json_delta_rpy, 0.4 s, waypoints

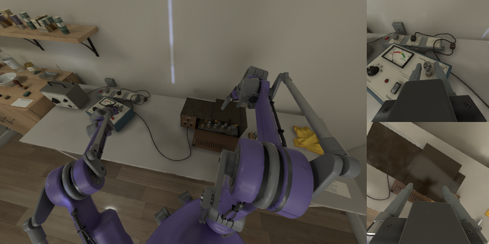R 275 -528 253, 22 -9 -97, -38 -92 0, 80. L 766 3 123, 71 -41 -58, -50 -87 0, 34. Camera 19 -40 790, 48 -32 -82, -55 -83 0

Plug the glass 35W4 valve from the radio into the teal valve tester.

{"right": {"position": {"x": -0.4, "y": 0.0, "z": -0.2}}, "left": {"position": {"x": -24.0, "y": 13.4, "z": 24.5}, "rotation": {"roll": 0.0, "pitch": -0.1, "yaw": 0.0}, "grip": 1.00}}
